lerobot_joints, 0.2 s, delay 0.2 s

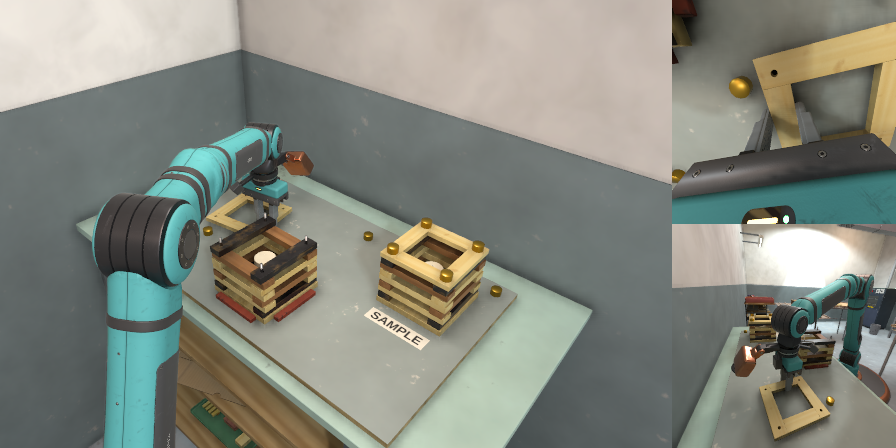R joints -37 20 85 0 75 22, 688 478 34, 0 -1 -100, -27 96 0, 32. Base. Camera 43 -439 789, 58 59 -57, 73 -69 2
{"j1.pos": -37.4, "j2.pos": 19.9, "j3.pos": 85.4, "j4.pos": -0.3, "j5.pos": 74.6, "j6.pos": 21.9, "grip.pos": 29, "forward.pos": 0.0, "left.pos": 0.0, "turn_left.pos": 0.0}

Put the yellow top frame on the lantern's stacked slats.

{"j1.pos": -36.9, "j2.pos": 17.9, "j3.pos": 78.7, "j4.pos": -0.1, "j5.pos": 83.0, "j6.pos": 17.1, "grip.pos": 24, "forward.pos": 0.0, "left.pos": 0.0, "turn_left.pos": 0.0}
